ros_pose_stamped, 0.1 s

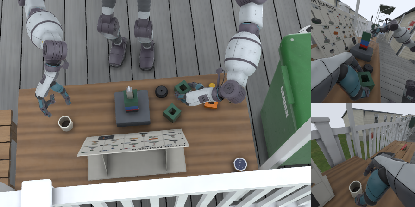R 721 -160 107, 43 41 -81, 68 -73 0, 48, tips 22 11 154, 21 105 154, 9 54 93. L 537 365 44, -51 -48 -71, -70 72 2, 30, tips 22 -23 153, 22 -93 155, 9 -54 89. Camera 1290 356 1804, -35 -6 -93, -14 99 -1
right_pose: {position: {x: 0.7214, y: -0.1595, z: 0.1073}, orientation: {x: -0.884, y: -0.349, z: -0.289, w: 0.117}}
right_gripper: {position: 0.0483}
right_thumb: {thumb_x: 0.0218, thumb_y: 0.0110, thumb_z: 0.1535}
right_index: {index_x: 0.0214, index_y: 0.1049, index_z: 0.1544}
right_middle: {middle_x: 0.0088, middle_y: 0.0544, middle_z: 0.0928}
left_pose: {position: {x: 0.5373, y: 0.3646, z: 0.0436}, orientation: {x: 0.350, y: -0.856, z: 0.137, w: 0.356}}
left_gripper: {position: 0.0299}
left_thumb: {thumb_x: 0.0216, thumb_y: -0.0231, thumb_z: 0.1529}
left_index: {index_x: 0.0221, index_y: -0.0928, index_z: 0.1545}
left_middle: {middle_x: 0.0089, middle_y: -0.0538, middle_z: 0.0893}

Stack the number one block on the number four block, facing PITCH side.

right_pose: {position: {x: 0.7213, y: -0.1596, z: 0.1074}, orientation: {x: -0.884, y: -0.349, z: -0.289, w: 0.117}}
right_thumb: {thumb_x: 0.0218, thumb_y: 0.0108, thumb_z: 0.1530}
right_index: {index_x: 0.0213, index_y: 0.1045, index_z: 0.1544}
right_middle: {middle_x: 0.0088, middle_y: 0.0545, middle_z: 0.0932}
left_pose: {position: {x: 0.5371, y: 0.3646, z: 0.0437}, orientation: {x: 0.350, y: -0.856, z: 0.137, w: 0.356}}
left_gripper: {position: 0.0149}
left_thumb: {thumb_x: 0.0246, thumb_y: -0.0571, thumb_z: 0.1440}
left_index: {index_x: 0.0271, index_y: -0.0578, index_z: 0.1445}
left_middle: {middle_x: 0.0089, middle_y: -0.0538, middle_z: 0.0853}
